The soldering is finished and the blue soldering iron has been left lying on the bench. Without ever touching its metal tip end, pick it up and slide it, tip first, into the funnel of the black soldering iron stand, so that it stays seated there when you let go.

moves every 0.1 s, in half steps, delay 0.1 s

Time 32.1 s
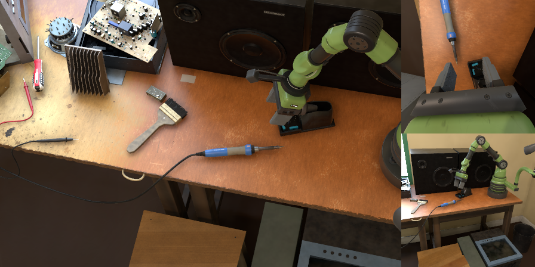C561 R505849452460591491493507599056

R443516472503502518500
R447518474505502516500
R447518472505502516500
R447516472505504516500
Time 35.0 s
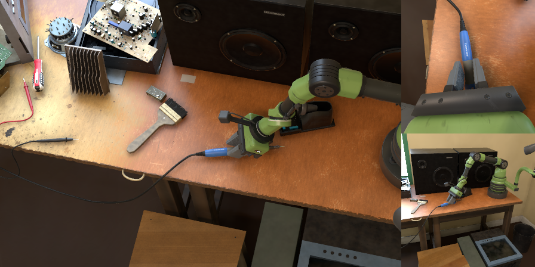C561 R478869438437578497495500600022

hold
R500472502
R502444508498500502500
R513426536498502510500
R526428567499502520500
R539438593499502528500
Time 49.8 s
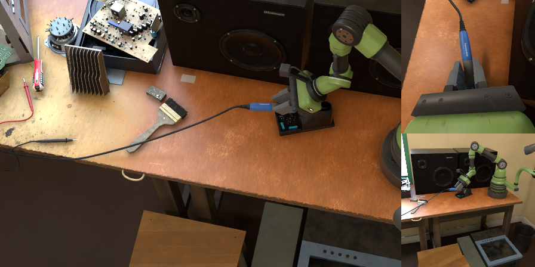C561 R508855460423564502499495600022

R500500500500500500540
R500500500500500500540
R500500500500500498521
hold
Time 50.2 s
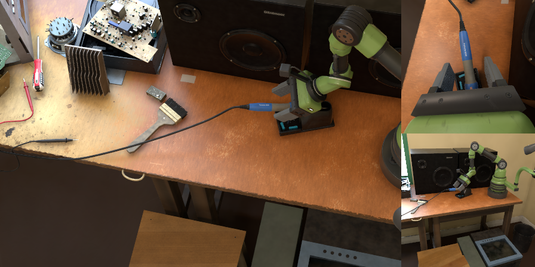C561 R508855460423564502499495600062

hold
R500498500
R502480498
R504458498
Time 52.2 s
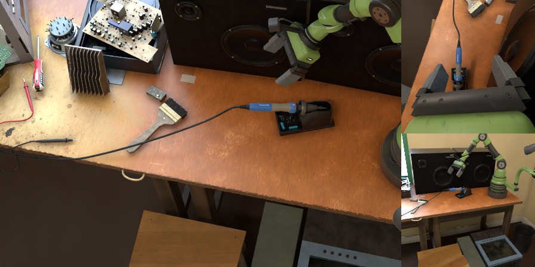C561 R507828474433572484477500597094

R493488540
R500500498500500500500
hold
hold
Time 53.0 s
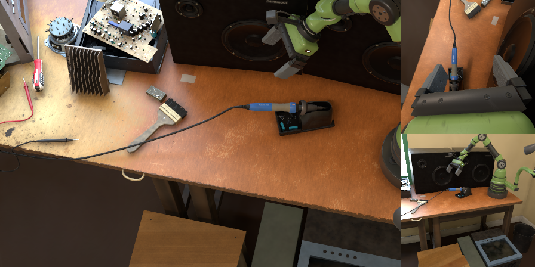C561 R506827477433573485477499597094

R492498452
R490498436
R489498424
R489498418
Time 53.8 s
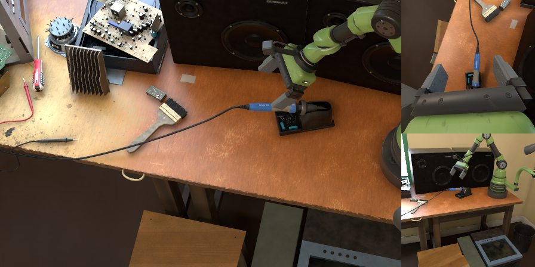C561 R503827454433573485477499597094

R492498436
R494498450
R497498470
hold
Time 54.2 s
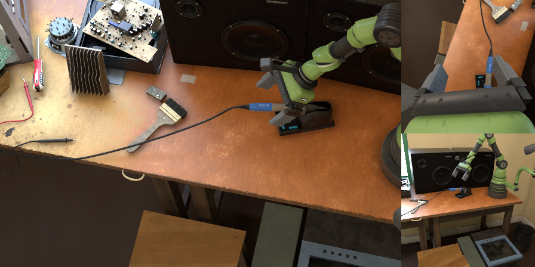C561 R501826444433573485477499597094

hold
hold
hold
hold
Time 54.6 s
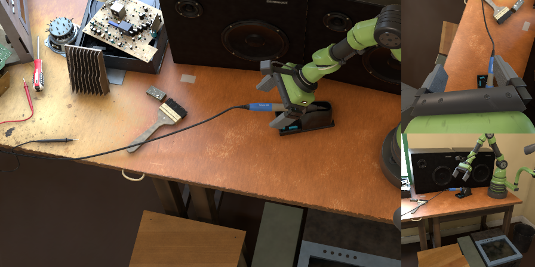C561 R501826443433573485477499597094

hold
hold
hold
hold
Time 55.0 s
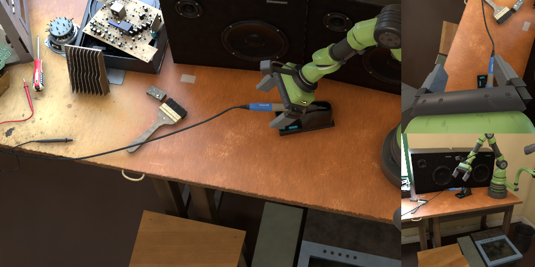C561 R501826443433573484477499597094

done
